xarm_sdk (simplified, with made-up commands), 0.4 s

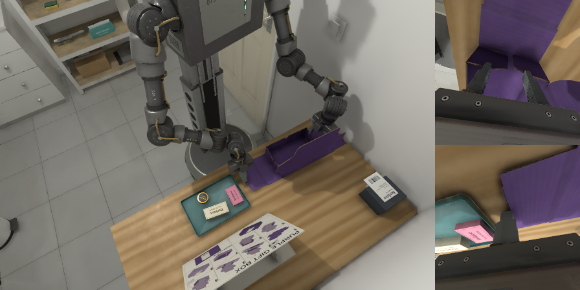R 444 -176 760, 44 -10 -89, 20 98 -1, 0. L 513 210 821, -2 -13 -99, 99 -14 0, 58. Base. Camera 779 -504 1851, -44 27 -86, 61 79 -6
right.set_servo_cartesian([443.9, -176.4, 760.1, -179.3, 26.7, 168.5])
right.set_gripper_position(0)
left.set_servo_cartesian([512.6, 210.2, 821.4, 179.7, 7.8, 81.7])
left.set_gripper_position(446)
base.move(0.0, 0.0, 0.0)

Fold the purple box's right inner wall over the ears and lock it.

right.set_servo_cartesian([448.7, -155.1, 801.1, -183.5, 26.6, 166.8])
right.set_gripper_position(3)
left.set_servo_cartesian([506.6, 210.9, 808.7, 180.0, 8.0, 81.7])
left.set_gripper_position(463)
base.move(0.1, 0.0, 0.0)
